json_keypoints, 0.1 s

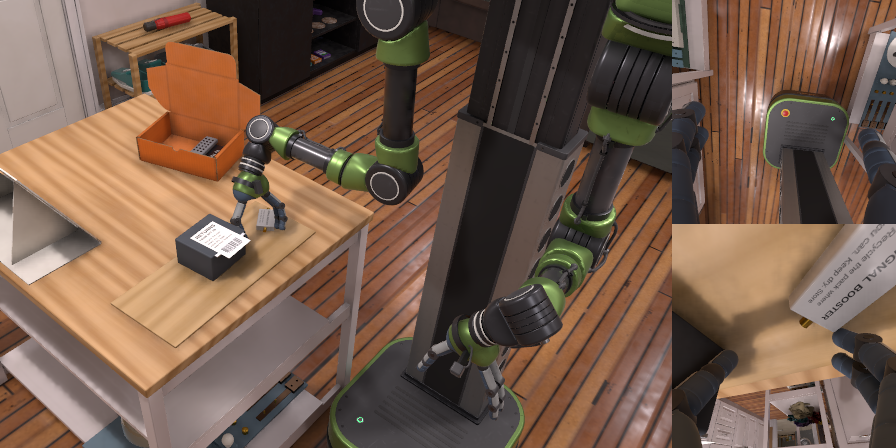R 211 -446 35, 11 41 -91, -97 25 0, 81, tips 0 -49 145, 12 49 147, -12 49 147. L 365 174 117, 5 0 -100, 4 -100 0, 126, tips 0 75 145, 12 -74 147, -12 -74 147. Base. Camera 1098 394 1051, -64 -45 -63, -61 79 6
{"right": {"points": [198.8, -494.9, 144.1, 260.3, -458.3, 35.4, 162.6, -433.0, 35.5], "thumb": [0.0, -49.0, 145.5], "index": [11.5, 48.9, 146.8], "middle": [-11.5, 49.1, 146.6]}, "left": {"points": [358.8, 174.1, 237.3, 367.9, 101.2, 117.5, 362.4, 247.2, 117.4], "thumb": [0.0, 75.0, 145.3], "index": [11.5, -74.0, 146.9], "middle": [-11.5, -73.9, 146.7]}, "base": [0.0, 0.0, 0.000]}

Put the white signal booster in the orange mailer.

{"right": {"points": [196.0, -495.6, 180.6, 254.0, -458.8, 71.9, 164.8, -434.1, 72.0], "thumb": [0.0, -47.0, 145.5], "index": [11.5, 47.9, 146.8], "middle": [-11.5, 47.1, 146.6]}, "left": {"points": [359.0, 174.4, 237.4, 367.9, 101.4, 117.7, 362.4, 247.4, 117.4], "thumb": [0.0, 74.6, 145.7], "index": [11.5, -74.3, 146.7], "middle": [-11.5, -74.2, 146.5]}, "base": [-0.1, 0.0, 0.000]}
